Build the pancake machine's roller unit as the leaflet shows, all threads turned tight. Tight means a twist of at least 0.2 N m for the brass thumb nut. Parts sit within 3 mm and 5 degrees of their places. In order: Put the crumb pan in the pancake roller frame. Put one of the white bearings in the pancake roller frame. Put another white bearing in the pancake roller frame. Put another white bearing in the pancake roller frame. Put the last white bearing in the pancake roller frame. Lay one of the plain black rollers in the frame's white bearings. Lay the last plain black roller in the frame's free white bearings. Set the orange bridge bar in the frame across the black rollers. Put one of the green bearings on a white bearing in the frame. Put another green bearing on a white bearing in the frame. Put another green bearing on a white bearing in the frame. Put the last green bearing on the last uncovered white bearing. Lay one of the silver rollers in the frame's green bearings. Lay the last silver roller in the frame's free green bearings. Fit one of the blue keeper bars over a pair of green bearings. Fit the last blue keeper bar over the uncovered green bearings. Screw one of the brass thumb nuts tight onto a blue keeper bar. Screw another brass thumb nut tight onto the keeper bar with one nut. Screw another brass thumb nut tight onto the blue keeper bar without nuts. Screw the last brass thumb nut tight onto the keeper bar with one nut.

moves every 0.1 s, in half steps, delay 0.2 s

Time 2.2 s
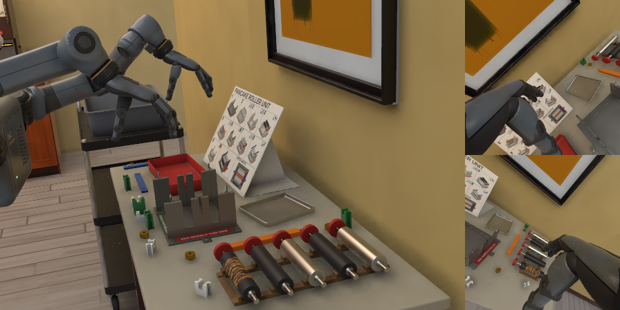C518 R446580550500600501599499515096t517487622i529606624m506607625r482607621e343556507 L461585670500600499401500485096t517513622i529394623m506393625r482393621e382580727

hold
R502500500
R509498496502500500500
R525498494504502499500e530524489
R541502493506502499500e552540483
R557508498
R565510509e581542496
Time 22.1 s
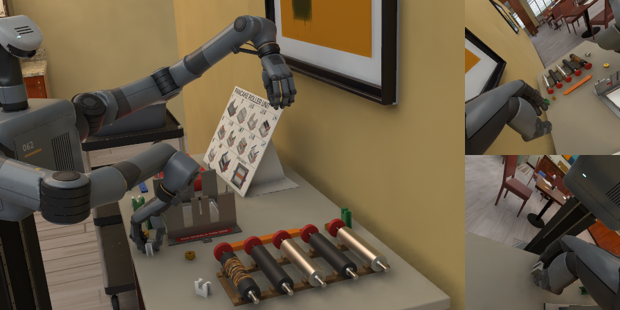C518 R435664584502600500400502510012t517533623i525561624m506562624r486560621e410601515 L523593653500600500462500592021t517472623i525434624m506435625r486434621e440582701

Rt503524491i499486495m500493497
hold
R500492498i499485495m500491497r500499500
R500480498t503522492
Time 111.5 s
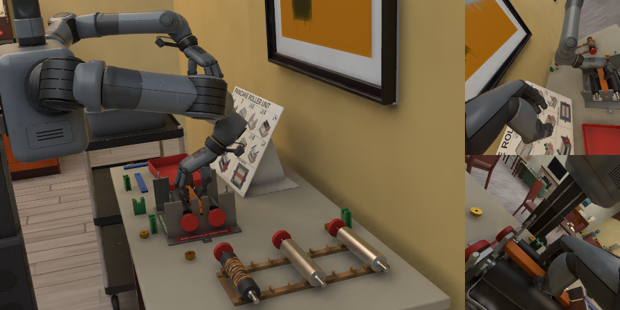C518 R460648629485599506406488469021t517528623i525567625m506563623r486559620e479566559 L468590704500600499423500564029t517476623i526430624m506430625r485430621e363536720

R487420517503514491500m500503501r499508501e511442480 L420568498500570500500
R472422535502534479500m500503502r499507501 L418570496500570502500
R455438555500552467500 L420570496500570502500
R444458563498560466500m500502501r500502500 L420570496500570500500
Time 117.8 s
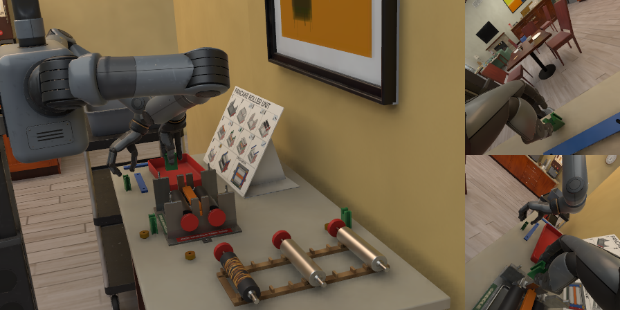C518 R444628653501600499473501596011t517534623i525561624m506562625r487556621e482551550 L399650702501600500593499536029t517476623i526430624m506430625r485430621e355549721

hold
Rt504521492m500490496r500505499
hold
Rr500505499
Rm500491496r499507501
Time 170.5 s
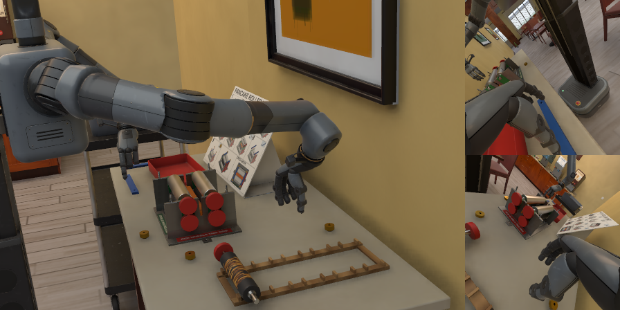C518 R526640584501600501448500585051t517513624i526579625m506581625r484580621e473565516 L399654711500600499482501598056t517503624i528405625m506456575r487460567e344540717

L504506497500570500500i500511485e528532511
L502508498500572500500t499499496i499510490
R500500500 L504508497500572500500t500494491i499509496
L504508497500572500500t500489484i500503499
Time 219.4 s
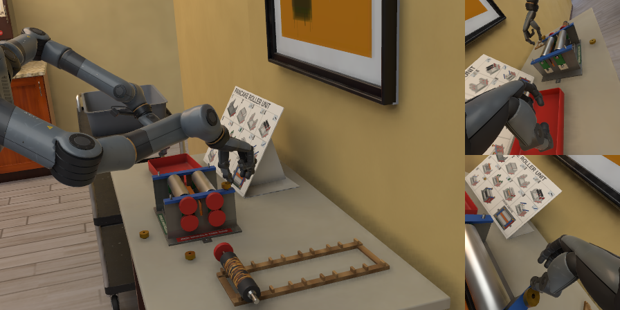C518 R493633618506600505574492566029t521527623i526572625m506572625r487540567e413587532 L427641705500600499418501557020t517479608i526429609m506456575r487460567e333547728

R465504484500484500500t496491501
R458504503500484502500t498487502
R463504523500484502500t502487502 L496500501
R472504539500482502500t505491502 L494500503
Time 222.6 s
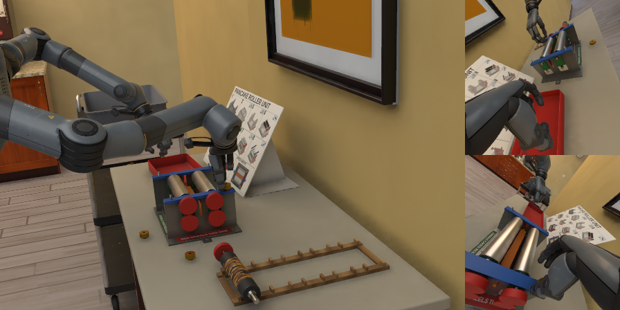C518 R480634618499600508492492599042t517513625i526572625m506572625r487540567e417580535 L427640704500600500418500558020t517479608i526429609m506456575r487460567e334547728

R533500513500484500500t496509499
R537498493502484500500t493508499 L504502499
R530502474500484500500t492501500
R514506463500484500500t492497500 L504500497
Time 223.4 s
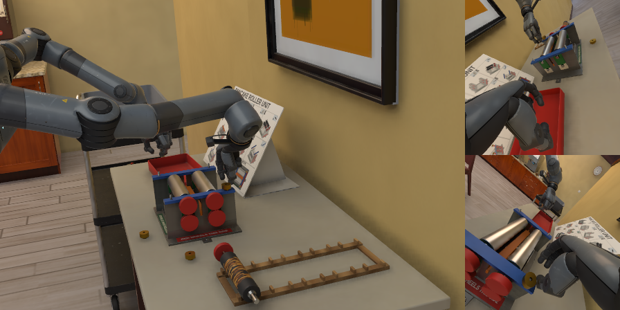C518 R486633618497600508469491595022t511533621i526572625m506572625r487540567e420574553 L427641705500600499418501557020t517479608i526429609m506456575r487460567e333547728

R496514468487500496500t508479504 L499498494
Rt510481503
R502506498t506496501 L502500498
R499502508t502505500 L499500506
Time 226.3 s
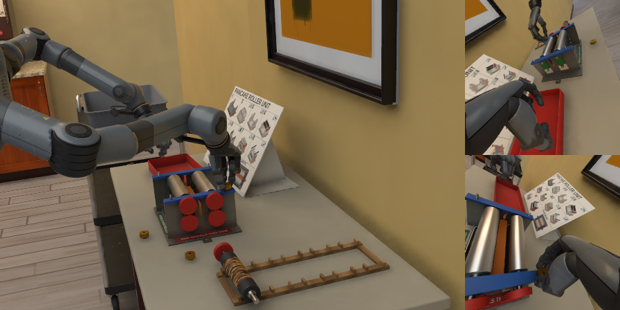C518 R483635613499600500541501591014t514529623i524557623m506562624r487541557e414581526 L427640704500600499418500557020t517479608i526429609m506456575r487460567e333547728

R508498497500520500500i499489495 L502500500500502500500
Rt511535485i499490496
hold
Rt511534485
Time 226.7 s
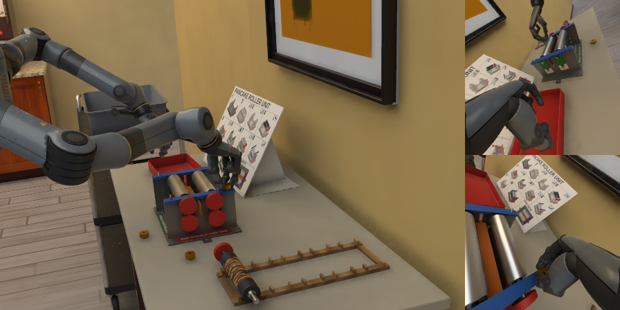C518 R484635613499600500564500577014t513529623i524556623m506563625r486542556e412583524 L427640704500600499418501557020t517479608i526429609m506456575r487460567e333547728

Rt505518495i500495498m500490496
R505496495t499500500i500499500m500499500
Rt499499500i500501500m500501500
Rt500499500i500501500m500501500
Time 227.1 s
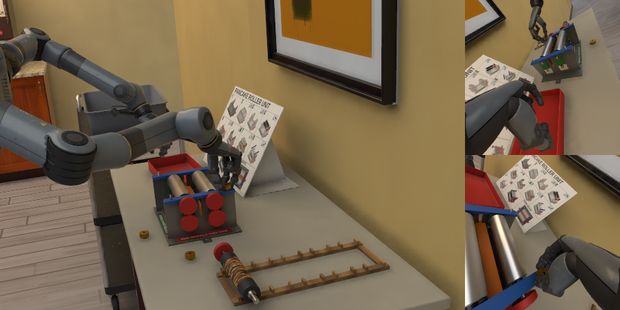C518 R484635613499600500564500577015t514528623i524556623m506564625r486542556e412583524 L427640704500600499418501558020t517479608i526429609m506456575r487460567e333547728

R505498495498488498500t500499499i500502499m500502499
R503500495500462498500t500498499i500502499m500502499
R503502495500440500500t501495500i501510501m500506500r500499504 L498500500
R503502495498426502500t502496500i501512501m500504500r500498506
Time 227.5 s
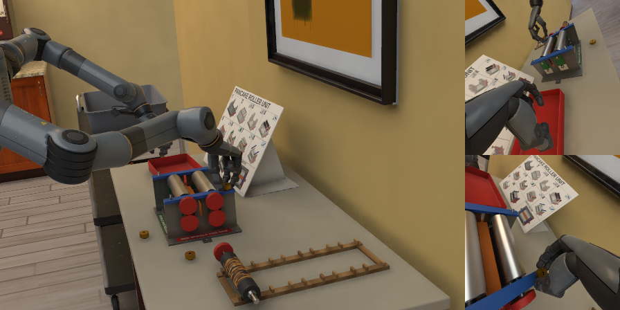C518 R484635613500600500558500581020t513526623i525559623m506566625r486542556e412583524 L427640704500600499418500558020t517479608i526429609m506456575r487460567e333547728

R500498500500424502500t503499501i501510501r500498508
R498496502502430500500i500503500
R498498500502448500500r500500504
R500498500500476500500
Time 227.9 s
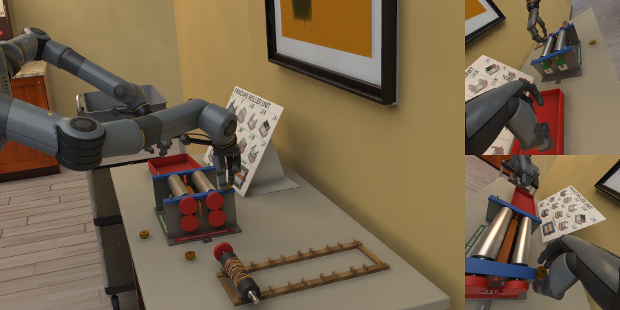C518 R484635612499600500509500600032t516522623i526571624m506570625r487540564e416578530 L427640704500600499418500558020t517479608i526429609m506456575r487460567e333547728

Ri500499500
hold
hold
hold
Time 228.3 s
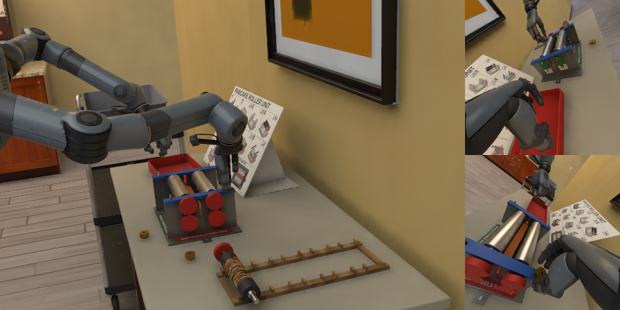C518 R484635613500600500491500600031t516523624i526570624m506570625r487540566e418577537 L427640704500600499418500558020t517479608i526429609m506456575r487460567e333547728

hold
R500500498
hold
R502500498
hold
R500500500
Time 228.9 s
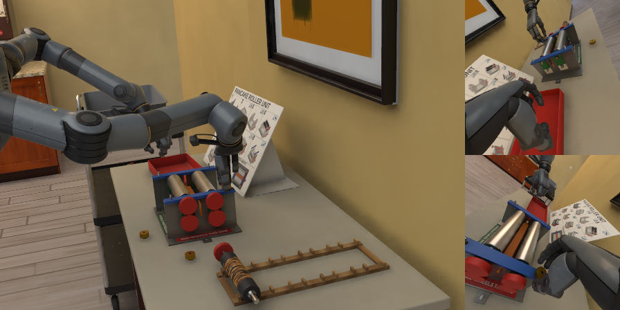C518 R484635612500600500492500600031t516523624i526570624m506570625r487540566e418577537 L427640704500600499418500558020t517479608i526429609m506456575r487460567e333547728

Rt501503500i500498500m500497500
Rt501509500i499493500m500492500
Rt500509500i499491500m500492500
Rt501510497i500497499m500497498r500500499
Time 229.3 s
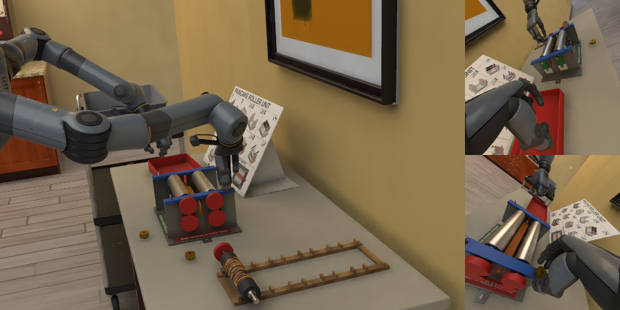C518 R484635612500600500492500600028t517525624i526569624m506569625r487540566e418577537 L427640704500600499418500558020t517479608i526429609m506456575r487460567e333547728

Rt502523492i499493497m500493496r500500497
Rt505536483i499485494m500485492
R499498504500504500500t505537481i499483493m500484492r500500497
R499498504500518500500t506538481i498481493m500481492r500500497
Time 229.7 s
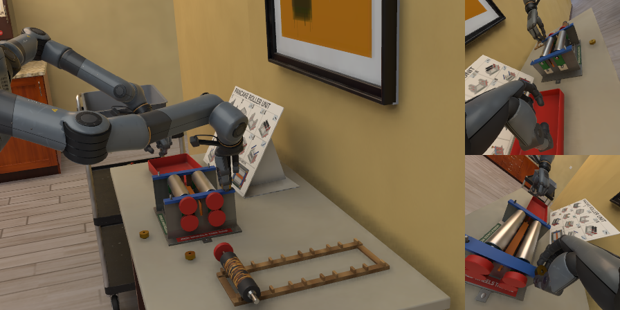C518 R484635612499600500492500600017t517531623i525564624m506564623r487540564e418577537 L427640704500600499418500558020t517479608i526429609m506456575r487460567e333547728

R499496506500536500500
R501496506500550500500r500500497
R503498506500556498500m500481491
R503498504502560498500t511539481r500501497
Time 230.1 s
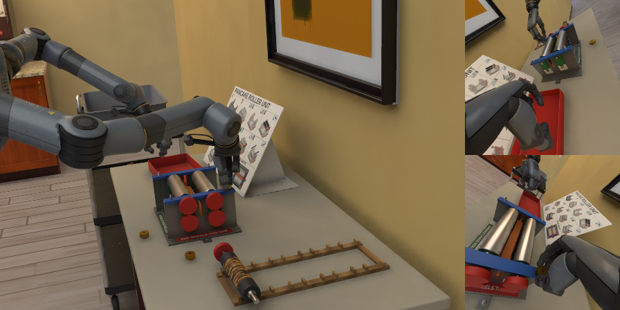C518 R484635612499600499510501599015t513531623i525562623m506564624r487540561e417578533 L427640704500600499418500558020t517479608i526429609m506456575r487460567e333547728

R505498503502560498500
R503498504500556500500t515539481r500501498e491506481
R503498504500546500500
R501498504502528498500t517539480r500501499
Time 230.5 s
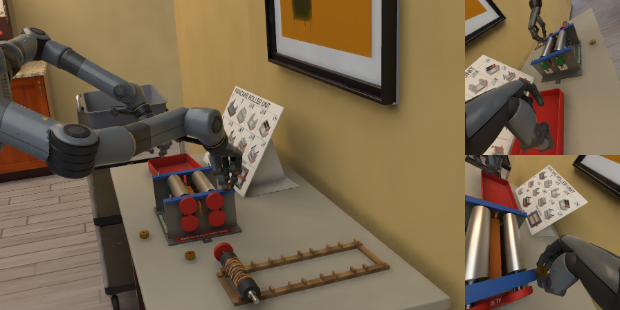C518 R484635612499600500551501586014t509532622i525561623m506563624r487541558e414580525 L427640704500600499418500558020t517479608i526429609m506456575r487460567e333547728

R499496504t518539480m500485492
hold
hold
Rt519539480 Lt500500501i500499502m500500501
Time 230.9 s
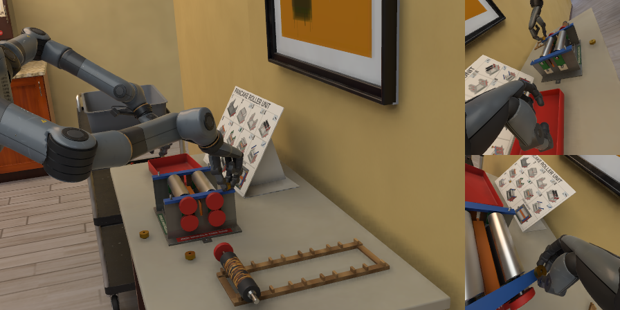C518 R485635612500600500564500577013t509532622i525562624m506560623r486542557e413581523 L427640704500600499418500558020t517479608i526429609m506456575r487460567e333547728

Lt500505508i501492510m500499512
Rt520540479i498481492 Lt500517514i502479515m500486533
Lt500528513i502472512m500456546
Lt500526506i502479504m500442535
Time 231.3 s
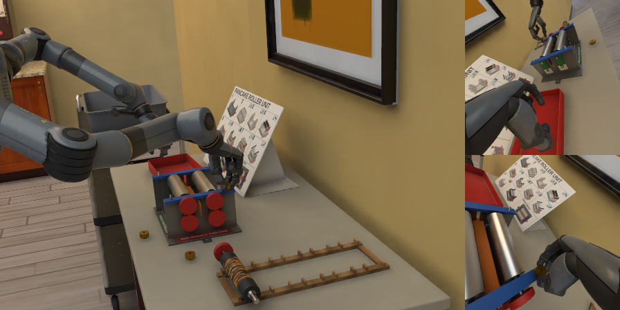C518 R485635612500600500564500577014t510531622i525563624m506560623r486542557e413581523 L427640704500600499418500558026t517482613i527423617m506457583r487460567e333547728

R499498506500502500500 Lm500459514
Rt508539479 Lt500508499i500495499m500475501
hold
hold
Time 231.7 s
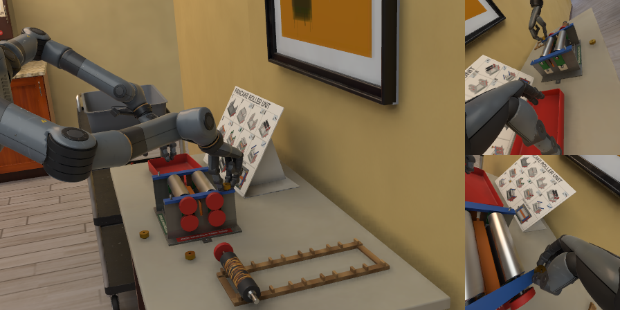C518 R485635612500600500564500577014t521531623i525563624m506561623r486542557e413581523 L427640704500600499418500558093t517510623i528400625m506401625r487460567e333547728

hold
Rt506538481i498482493m500486493 L500498500t500498501i500501501m500500499
R499496504t503519493i499491497m500493497 L500488500t500487502i499511502m500506500
Rt501500500i500501500m500499500 L501472496t500482502i498516501m500512500
R499494504t501499500m500501500 L500450480i499513500m500513500
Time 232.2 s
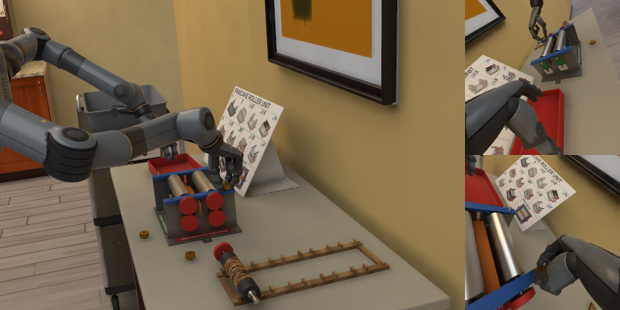C518 R485635612500600500564500577014t521531623i525563624m506561623r486542557e413581523 L427640704500600499418500558096t517513622i529394623m506393625r487460567e333547728

R499494504t501499500i500502500m500501500 L502436455t500490500i499510500m500512500
R498494502500500500500t501500500i500502500m500502500 L504446420t500489500i499511500m500512500
R498492502t501499499i500503500m500503499 L507466389498502500500t500486500i499512500m500512500
R500486500t499493500i501508501m500509500r500499504 L508482373498504500500i499511500m500512500
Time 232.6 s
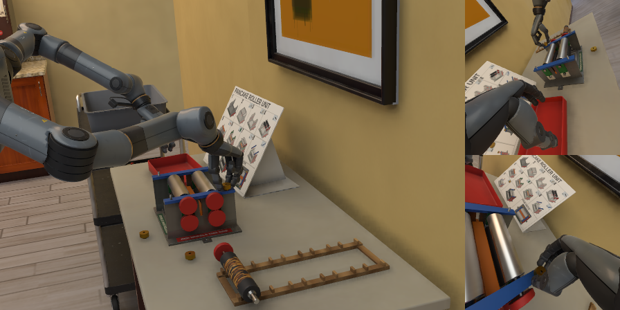C518 R485634612500600500565500576020t521527624i525564624m506563624r486542557e413581523 L428630699500600500418500558069t517495624i527411625m506408624r487460567e331542728

R501476496t497492500i501506501m500509501r500499505 L510486370t500497500i500505500m500511500
R504456487500504500500t496495500m500505501r500499505 L508488373500502500500t500498500i500503500m500505500e549542500
R505446473500510500500t497499500r500499505 L506486371500502500500t500501500m500500499
R509476437498518500500t498501500r500499505 L504486373500502500500t501493499i500505499m500502499r500500499
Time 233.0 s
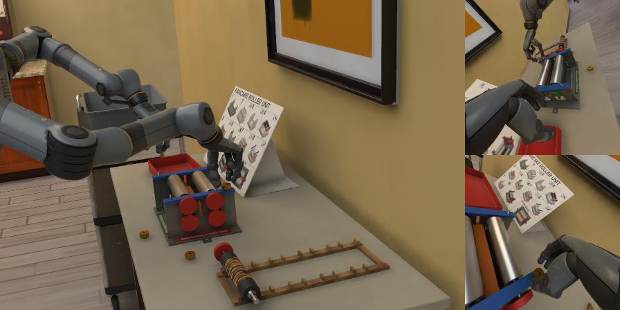C518 R485631612500600500565500576033t520522624i526571625m506571624r487541560e413580523 L429625673500600499419500559042t517482624i526425625m506423625r487460567e336547728

R514514408500528500500 L504486373500502500500t500498500i500501500m500501500r500501500
R520534393500532500500 L502488372500504498500t500492499i500504500m500505500r500500498
R520540393500532500500r500500501e467502449 L500490372t500502500i500498500m500501501r500500501
R518540395500532500500 L494490373498502500500i500498500r500500501
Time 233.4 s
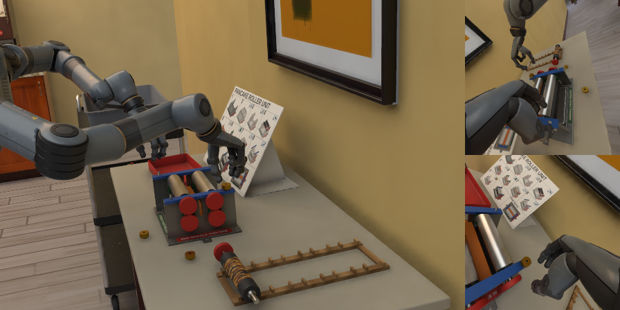C518 R487626600500600500575500566035t517521624i526572625m506572624r487540566e410578514 L430622645499600500420500560036t517479624i526428624m506425624r487460566e351560725

R517540400498530500500 L485502381498502500500t500504500r500500501e579550441
R515534412500526500500 L485538401m500499500
R513528427500522500500 L487576425500502500500
R509518450498516500500 L490606457500502500500
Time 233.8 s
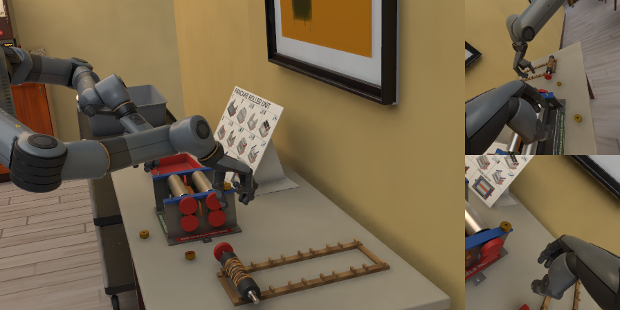C518 R491635577500600500588500547035t517521624i526572625m506572624r487540567e403579504 L429621617499600499421500562037t517480623i526426625m506427625r487460567e369573714

R505510471498510500500 L496620487
R500506488 L498614502
R500502498500502500500 L499598504e479540487
L498570502
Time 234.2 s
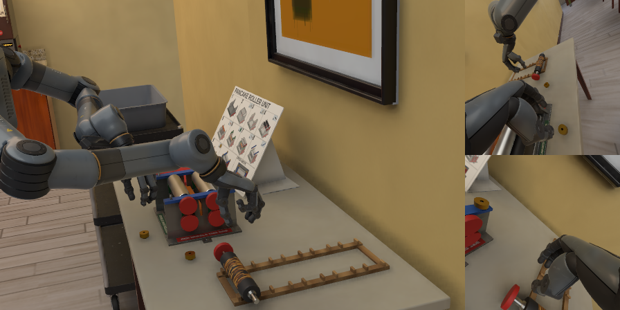C518 R493639564499600500594501535035t517521624i526572625m506572624r487540567e399580501 L427642606499600500422500562038t517480623i526426625m506426625r487460567e372587704

L498542502
L500518502
hold
R498498500 L500500500
